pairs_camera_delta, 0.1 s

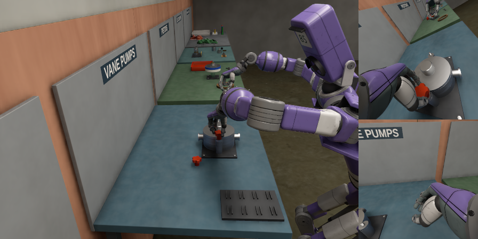R 266 -179 1559, -23 97 -11, -88 -15 46, 14, tips 15 32 124, 23 61 125, 7 61 125, -10 41 66. L 178 59 1237, 6 90 42, 46 35 -82, 31, tips 23 -23 124, 23 -72 126, 3 -66 124, -10 -43 56. Base. Camera 698, -6 -91 -42

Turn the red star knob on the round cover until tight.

R: position x=+1 y=+0 z=+1 rotation rx=-0.1 ry=+0.0 rz=+0.0 grip=-1 thumb thumb_x=+0 thumb_y=+0 thumb_z=+0 index index_x=+0 index_y=+0 index_z=+0 middle middle_x=+0 middle_y=+1 middle_z=+0 ring ring_x=+0 ring_y=+0 ring_z=+0 | L: position x=+4 y=-2 z=+3 rotation rx=+0.3 ry=+1.7 rz=+0.3 grip=-15 thumb thumb_x=-13 thumb_y=-40 thumb_z=-18 index index_x=-2 index_y=+24 index_z=-7 middle middle_x=+2 middle_y=+14 middle_z=-7 ring ring_x=+0 ring_y=+0 ring_z=+0 | base forward=+0 left=+0 turn_left=+0.0
